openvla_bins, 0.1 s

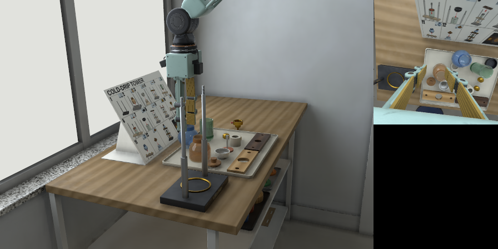R -1 -12 1314, 3 95 31, 41 -29 86, 66. Camera 546, -3 -95 -31

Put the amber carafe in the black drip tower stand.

136 129 131 128 128 128 95
